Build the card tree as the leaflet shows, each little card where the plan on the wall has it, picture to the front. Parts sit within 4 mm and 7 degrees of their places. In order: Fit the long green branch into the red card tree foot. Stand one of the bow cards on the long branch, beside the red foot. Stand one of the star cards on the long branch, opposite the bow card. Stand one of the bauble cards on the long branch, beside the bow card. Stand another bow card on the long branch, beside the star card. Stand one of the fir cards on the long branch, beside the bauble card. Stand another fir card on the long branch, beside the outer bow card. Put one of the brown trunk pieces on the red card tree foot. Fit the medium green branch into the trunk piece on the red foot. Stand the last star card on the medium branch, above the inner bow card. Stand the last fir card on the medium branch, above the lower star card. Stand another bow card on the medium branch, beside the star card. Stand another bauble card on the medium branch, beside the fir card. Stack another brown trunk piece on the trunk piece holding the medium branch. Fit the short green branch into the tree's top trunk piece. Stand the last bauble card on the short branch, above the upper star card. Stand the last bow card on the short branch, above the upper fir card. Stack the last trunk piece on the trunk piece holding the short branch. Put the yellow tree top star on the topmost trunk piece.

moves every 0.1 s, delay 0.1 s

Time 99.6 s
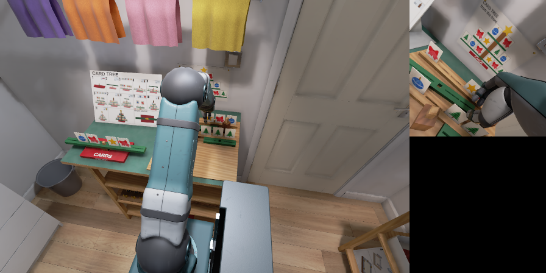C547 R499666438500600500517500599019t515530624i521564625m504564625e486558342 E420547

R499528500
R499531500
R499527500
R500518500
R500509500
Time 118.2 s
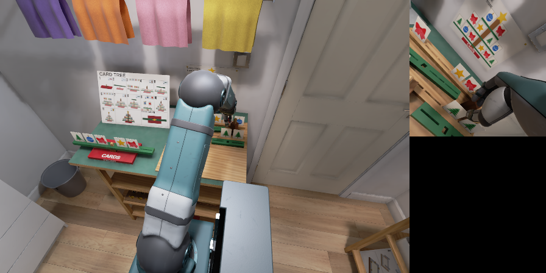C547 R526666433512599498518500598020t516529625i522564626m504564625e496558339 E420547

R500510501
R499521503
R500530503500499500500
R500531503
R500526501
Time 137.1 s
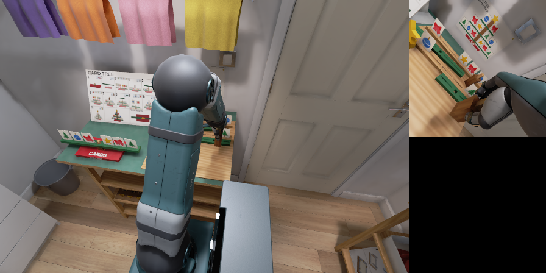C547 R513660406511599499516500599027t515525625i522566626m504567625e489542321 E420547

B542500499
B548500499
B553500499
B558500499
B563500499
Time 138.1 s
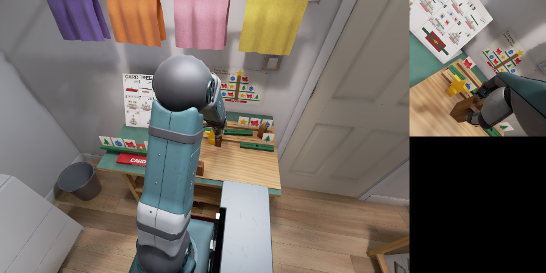C547 R513660406512599499516500599027t515525625i522566626m504567625e492542321 E420547

B575500498
B575500498
B574500499
B571500499
B568500499
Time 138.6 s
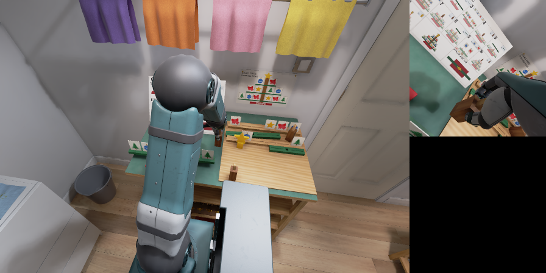C547 R513660406512599499516500599027t516525625i522566626m504567625e492542321 E420547

B565500499
B561500499
B556500499
B550500499
B545500499
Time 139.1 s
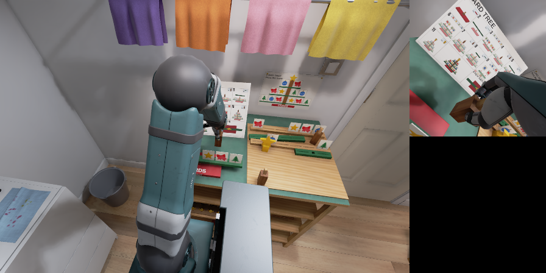C547 R513660406512599498516500599027t516525625i522566626m504567625e491542321 E420547

B539500499
B532500499
B525500500
B517500500
B510500500
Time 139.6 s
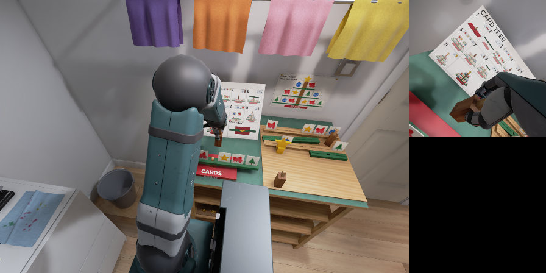C547 R513660406512599499516500599027t516525625i522566626m504567625e489542321 E420547

hold
hold
hold
hold
R497489492
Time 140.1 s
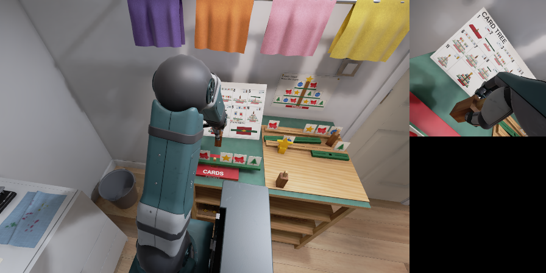C547 R513660406512599499516500599027t516525625i522566626m504567625e488542322 E420547

R496479482
R492473468
R490477460
R491499464500500499500t504521494i498486496m501493497
R494522475
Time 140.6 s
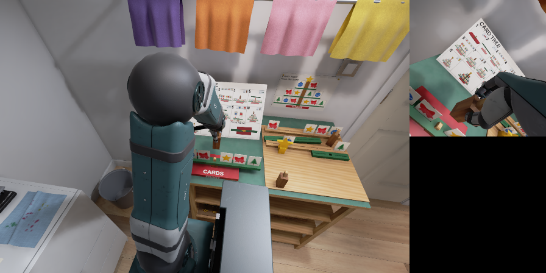C547 R510651393512599499516499599027t516525625i522566626m504567625e484536308 E420547

R497530488
R499524497
R500514499t501521494
R500507500
R500503500
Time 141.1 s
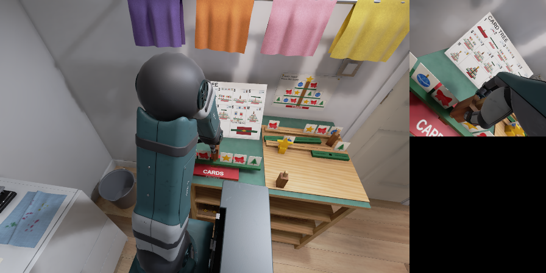C547 R509662388513599499516499599026t518525625i520566626m504566625e485537312 E420547

hold
R500500500t500521494
hold
R500497500
R500485500
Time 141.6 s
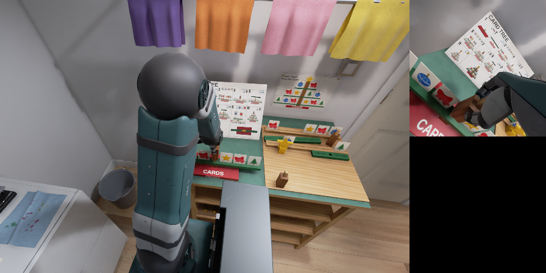C547 R509663388512599499516499599026t517525624i520566626m504566625e486537312 E420547

R497472500
R485463503500497501500
R472464505499495502500
R467475506499495503500t500521494i500485495
R470487505499495502500
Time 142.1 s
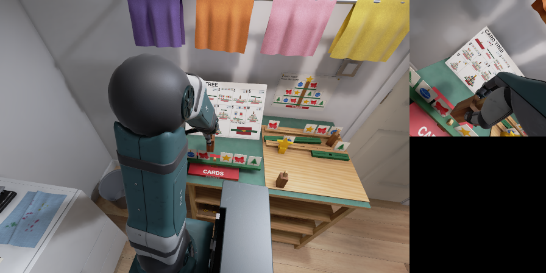C547 R501648389511599499511500599026t517525624i520566626m504566625e481533301 E420547

R481495504
R491498502500499501500
R497500501
hold
hold
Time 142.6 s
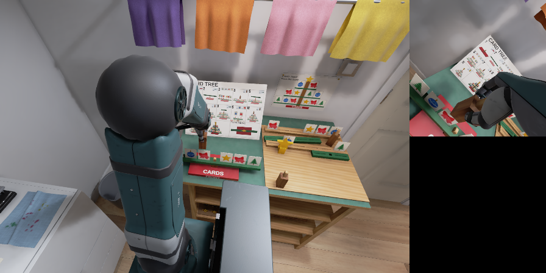C547 R495646390509600499508500600027t516525624i521566626m504566625e479533299 E420547

hold
B496500500
B484500500
B470500500
B463500500
B467500500
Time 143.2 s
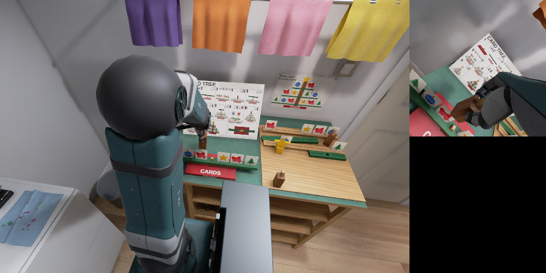C547 R495646390509600499508500600027t516525624i521566626m504566625e480533299 E420547

B482500500
hold
hold
Rt500521494m500494498
hold
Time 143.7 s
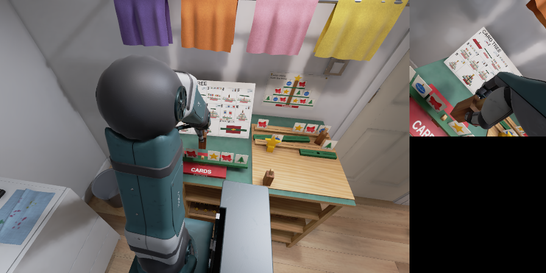C547 R495646390509600499508500600027t516525624i521566626m504566625e479533299 E420547

hold
hold
hold
hold
B503500500
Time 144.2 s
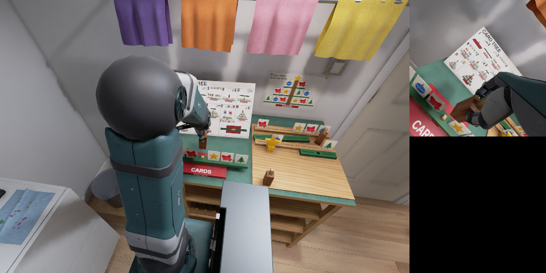C547 R495646391509600499508500600027t515525624i521566626m504567625e479533299 E420547

B513500500
B525500500
B530500500
B524500500
hold
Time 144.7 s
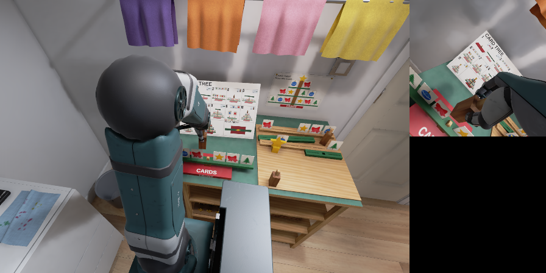C547 R495646391509600499508500600027t515525624i521566626m504567625e479533299 E420547

hold
hold
hold
hold
hold
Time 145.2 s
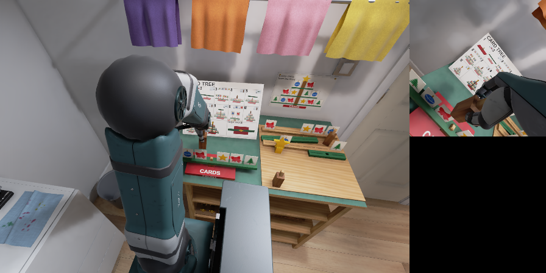C547 R495646391509600499508500600027t515525624i521566626m504567625e479533299 E420547

hold
hold
R513503497500503499500
R527509495500506499500
R527524495500506499500
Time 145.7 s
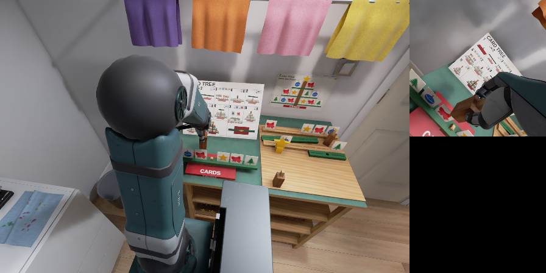C547 R497646390509600499509500600027t515525624i521566626m504567625e479533299 E420547

R520536496500504499500
R511535498
R505526498
R502515499
R500508499
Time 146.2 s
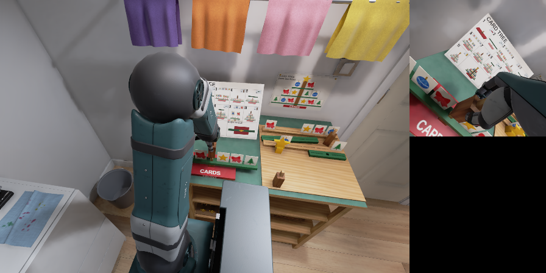C547 R505661388510599498515500599027t515525624i521566626m504567625e484537310 E420547

hold
hold
hold
R500500500501500500500
R500502500
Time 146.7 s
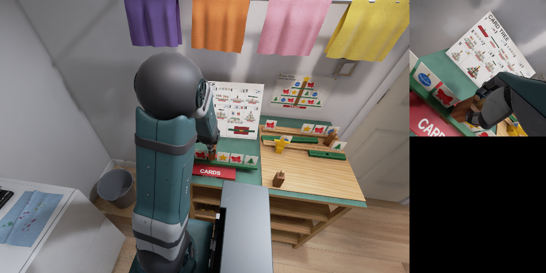C547 R505663388510599498515500599027t515525624i521566626m504567625e485537312 E420547

R500504500t502521494i500486496
R500505500
R500505500
R500505500
R500505500
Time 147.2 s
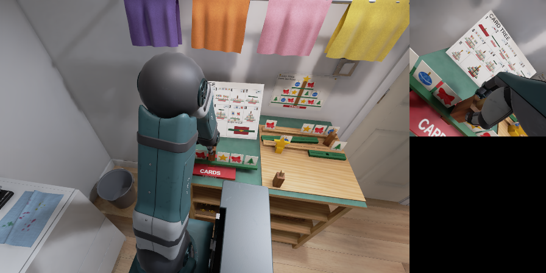C547 R505665388511599499515499599027t515525624i521566626m504567625e485538314 E420547

R500505499
R500505499
R500505499
R500505499
R500506499500500500500
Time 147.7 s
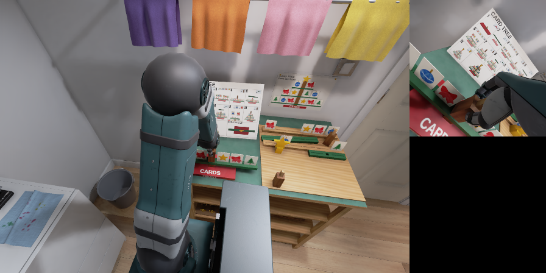C547 R505668388511599499515499599027t515525624i521566626m504567625e486539316 E420547

hold
R500502500
R500500500
Rt503521494
hold
hold
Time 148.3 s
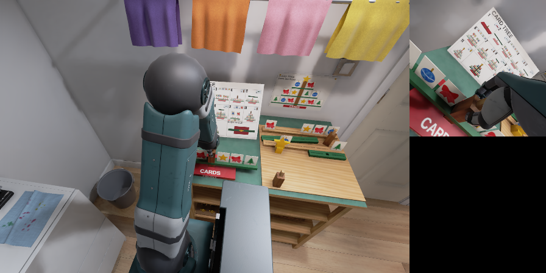C547 R505669388511599499515499599027t515525624i521566626m504567625e486540317 E420547

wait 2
Rt501514497i500491498m500495499
Rt500503500i500498500m500499500
Rt500498500i500501500m500502500
Rt500497500i500503500m500504500
Rt500494499i500508499m500507499
Rt500491500i499512499m500509500
Rt500494500i499509499m500506500
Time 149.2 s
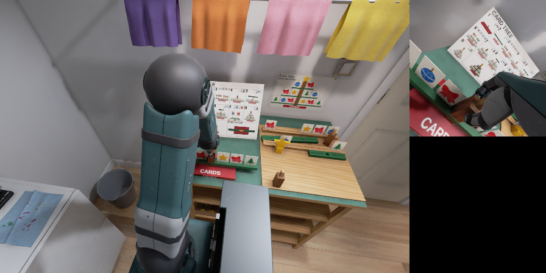C547 R505669388511599499515499599035t515521625i522570626m504571625e486540317 E420547

Rt500498500i500503500
hold
hold
R500497500
R500487500
R496478500
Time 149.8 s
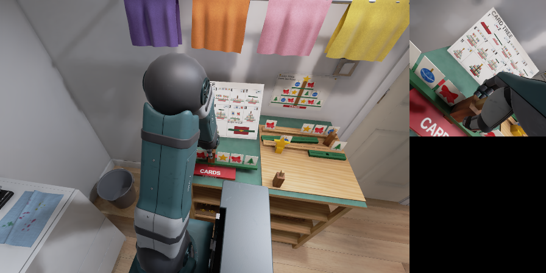C547 R505668388511599499515499599046t515516624i521577625m504577625e486540317 E420547

R482476502499497502500
R471480505497495503500
R470489507497495503500
R477496505498497502500
R487499503
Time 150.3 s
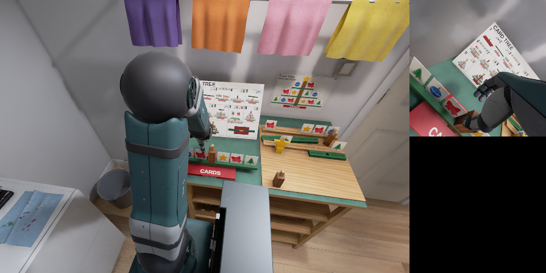C547 R495659390508600497510503600046t515516624i521577625m504577625e481536309 E420547

R494499501
R498500500500500500500
hold
B499500500
B495500500
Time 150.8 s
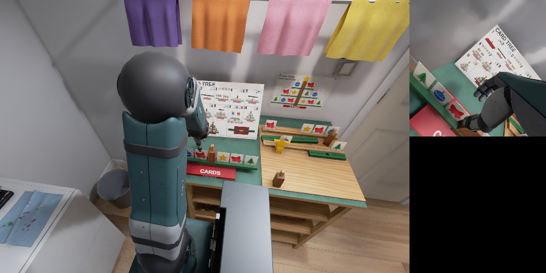C547 R493658390507600496509503600046t515516624i521577625m504577625e480536309 E420547

B487500500
B477500501
B468500501
B461500501
B454500501
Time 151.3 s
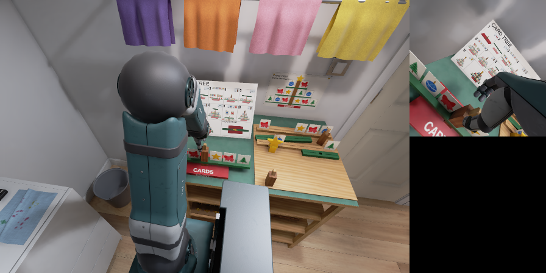C547 R493659390507600496509503600046t515516624i521577625m504577625e478536310 E420547

B447500502
B441500502
B436500502
B432500502
B429500502
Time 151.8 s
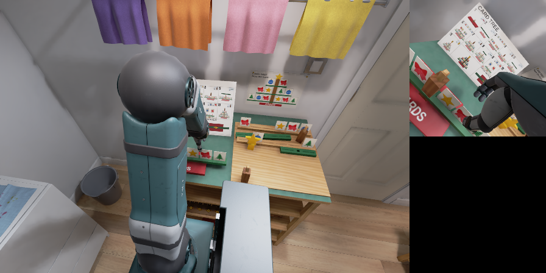C547 R493659390507600496509503600046t515516624i521577625m504577625e477536310 E420547

B427500502
B427500502
B427500502
B428500502
B431500502
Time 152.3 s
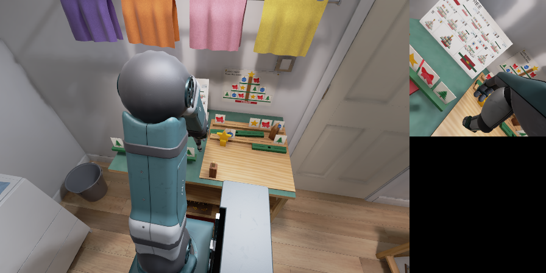C547 R493659390507600496509503600046t515516624i521577625m504577625e477536310 E420547

B436500502
B440500502
B445500501
B451500501
B458500501
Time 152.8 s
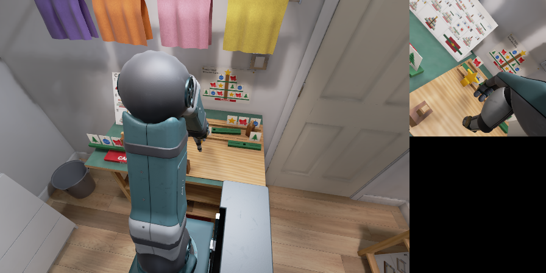C547 R492658390507600496509503600046t515516624i521577625m504577625e477536310 E420547

B466500501
B475500501
B484500500
B493500500
hold
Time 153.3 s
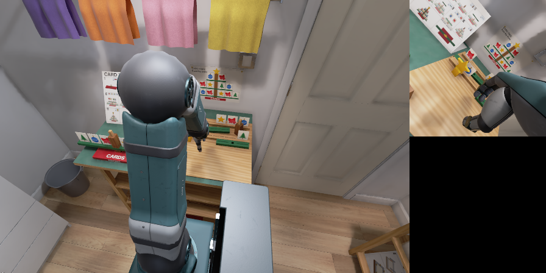C547 R492658390507600496509503600046t515516624i521577625m504577625e479536310 E420547

hold
hold
hold
R502504514t500502500i500499500
R505508530t500507499i500496499m500498499
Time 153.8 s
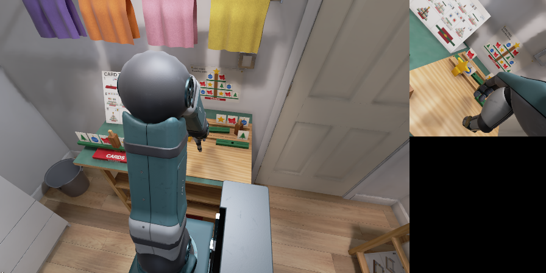C547 R493659391507600496509503600046t515516624i521577625m504577625e480536310 E420547

R508512545t500505500i500495500m500496500
R510513552t500506500i500496500m500498500
R510514554t499500500m500497500
R509514555t500505500i500497500
R509514556501499499500t500499500i499500500m500499500
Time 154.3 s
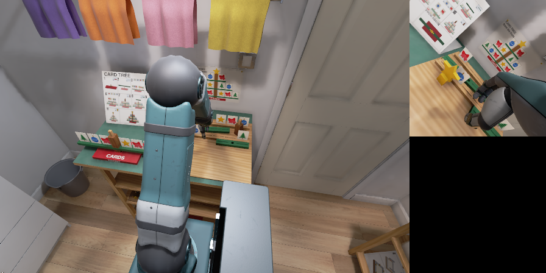C547 R497665415507600495509504600036t515522624i521572625m504573625e484545327 E420547

R510514556i500501500
R510515555
R509517553501500500500
R508524545t500499500
R506530534
